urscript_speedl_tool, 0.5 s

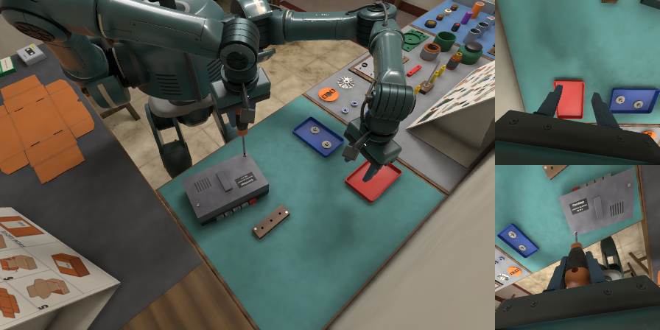R -39 460 442, -6 98 18, -93 1 -38, 32. L 239 565 369, 0 100 0, -46 0 89, 55. Base. Camera 676, -4 83 56, 100 5 0

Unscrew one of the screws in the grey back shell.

speedl(in_tool([0.005, 0.005, 0.013, -0.13, 0.01, -1.05]), a=5) # right
rq_move(254) # right
speedl(in_tool([0.000, 0.000, 0.000, 0.00, 0.00, 0.00]), a=5) # left
rq_move(126) # left
set_base([0.000, 0.000, 0.000])
